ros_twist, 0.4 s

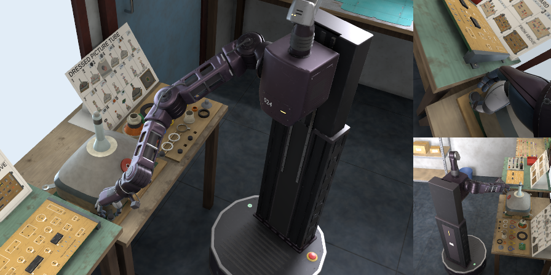R 629 -218 783, 1 -3 -100, 77 -64 3, 30, tips 12 18 105, 20 60 106, 5 60 106, -9 34 55, -18 32 50. Base. Camera 1082 662 2067, -51 -51 -70, -73 68 3

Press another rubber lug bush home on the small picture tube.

twist: {linear: {x: -0.032, y: 0.027, z: 0.007}, angular: {x: 0.07, y: 0.02, z: 0.00}}
gripper: {position: 0.029}
thumb: {thumb_x: 0.000, thumb_y: 0.000, thumb_z: 0.000}
index: {index_x: 0.000, index_y: 0.000, index_z: 0.000}
middle: {middle_x: 0.000, middle_y: 0.000, middle_z: 0.000}
ring: {ring_x: 0.000, ring_y: 0.000, ring_z: 0.000}
little: {little_x: 0.000, little_y: 0.000, little_z: 0.000}
cmd_vel: {linear: {x: 0.000, y: 0.000}, angular: {z: 0.000}}
